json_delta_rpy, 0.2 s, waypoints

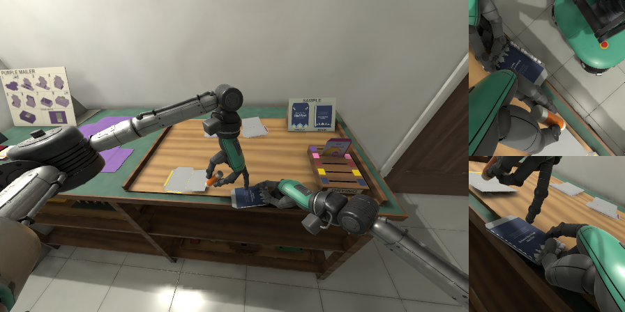R 474 38 752, -3 48 -88, 73 61 31, 0, tips 33 78 94, 29 112 120, 6 40 64, -10 38 59, -22 38 54. L 456 198 844, -23 62 -75, 10 79 61, 12, tips 16 -32 124, 21 -59 127, 4 -58 126, -21 -140 102, -20 -37 55. Base. Head 18 29. Camera 190 28 1204, 69 27 -67, 30 -95 -7

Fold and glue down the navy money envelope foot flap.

{"right": {"position": {"x": -16.8, "y": -2.7, "z": -2.4}, "rotation": {"roll": -0.2, "pitch": 0.5, "yaw": 0.1}, "thumb": {"thumb_x": -0.1, "thumb_y": 0.3, "thumb_z": 0.3}, "index": {"index_x": -1.0, "index_y": -3.8, "index_z": 2.0}, "middle": {"middle_x": 0.0, "middle_y": 0.1, "middle_z": 0.0}, "ring": {"ring_x": 0.7, "ring_y": -0.7, "ring_z": -0.5}, "little": {"little_x": 0.3, "little_y": 0.0, "little_z": -0.1}}, "left": {"position": {"x": -5.4, "y": -0.6, "z": 1.7}, "rotation": {"roll": 0.0, "pitch": 0.1, "yaw": 0.0}, "grip": 0.00, "thumb": {"thumb_x": 1.0, "thumb_y": -11.4, "thumb_z": -3.2}, "index": {"index_x": -0.6, "index_y": 8.4, "index_z": -3.0}, "middle": {"middle_x": 0.1, "middle_y": 4.7, "middle_z": -2.4}, "ring": {"ring_x": 0.1, "ring_y": 0.2, "ring_z": 0.2}, "little": {"little_x": 0.3, "little_y": 0.6, "little_z": 0.6}}, "base": {"forward": -0.1, "left": 0.0, "turn_left": 0.0}}
